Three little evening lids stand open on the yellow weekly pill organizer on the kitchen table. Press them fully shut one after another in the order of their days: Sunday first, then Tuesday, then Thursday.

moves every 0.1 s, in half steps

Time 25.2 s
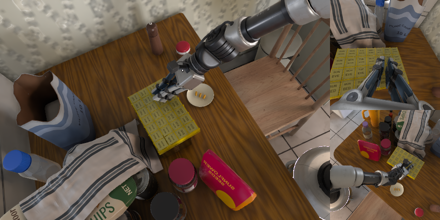C563 R476662345427567486481500598016e581568332

R539424507500500500540
R556436512500500500540
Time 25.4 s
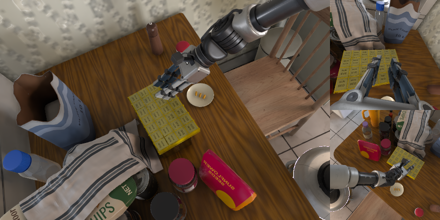C563 R480655345427566486481500598034e584560332

R573448514499500498540
R582458516
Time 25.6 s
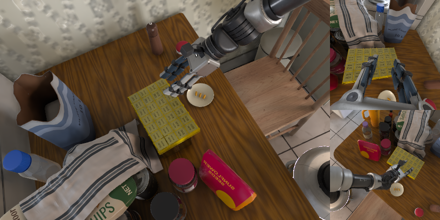C563 R488650347427567486481500598052e588552333

R580468515
R570480513500500500500
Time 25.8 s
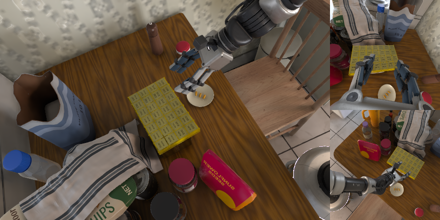C563 R495647348427567486481500598070e592546334

R552488509
R535494507
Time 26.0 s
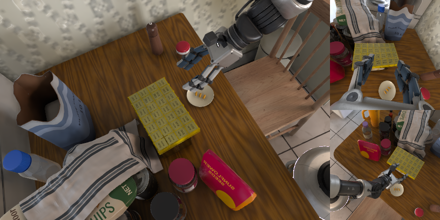C563 R500646349426566486481500598069e595542335

R517496502
hold
